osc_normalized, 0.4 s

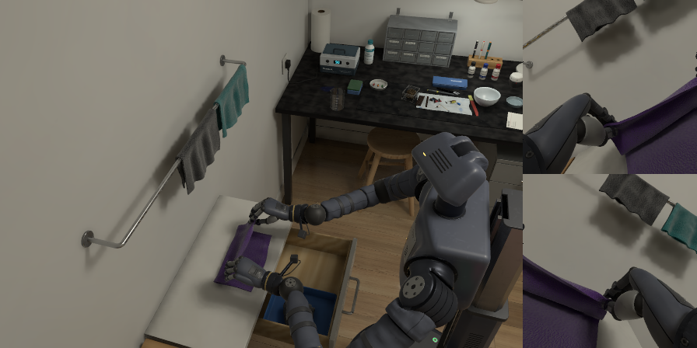R 642 -98 221, 75 18 -63, 64 0 77, 0, tips 16 40 125, 22 53 126, 4 49 126, -13 47 122, -27 49 109. L 640 114 221, 76 -16 -63, -64 0 -77, 0, tips 15 -40 125, 22 -52 126, 5 -51 126, -13 -46 122, -28 -49 110. Base. Camera 193 915 1458, 27 -68 -68, -95 -32 -6

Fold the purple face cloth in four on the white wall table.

[-0.120, -0.009, -0.111, -0.003, 0.013, -0.013, 1.00, 0.000, 0.000, 0.000, 0.000, 0.000, 0.000, 0.000, 0.000, 0.000, 0.000, 0.000, 0.000, 0.000, 0.000, 0.000, -0.126, -0.012, -0.109, -0.004, 0.011, 0.000, 1.00, 0.000, 0.000, 0.000, 0.000, 0.000, 0.000, 0.000, 0.000, 0.000, 0.000, 0.000, 0.000, 0.000, 0.000, 0.000, 0.000, 0.000, 0.000]
